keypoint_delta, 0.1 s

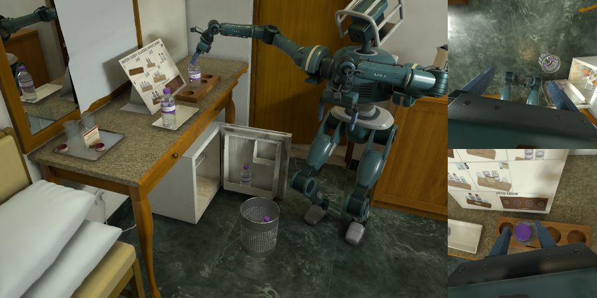R -167 630 1938, -55 83 3, 4 0 100, 50. L 406 619 1188, 0 100 0, -79 0 62, 110. Base. Camera 1580, 0 53 85, 100 0 0

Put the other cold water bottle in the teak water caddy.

R519476495501502502503501502 L500500500 B500500500
